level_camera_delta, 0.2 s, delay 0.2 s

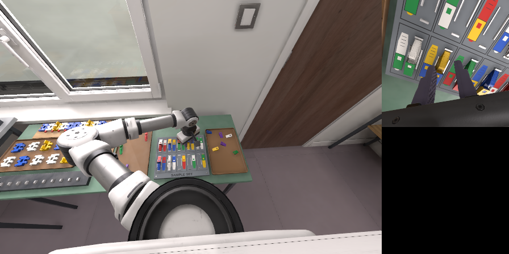R -14 653 388, -3 100 4, -76 0 -65, 29. Base. Camera 719, 0 79 61, 100 0 0

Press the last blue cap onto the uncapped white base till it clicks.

R588499582503435504500 B500500500
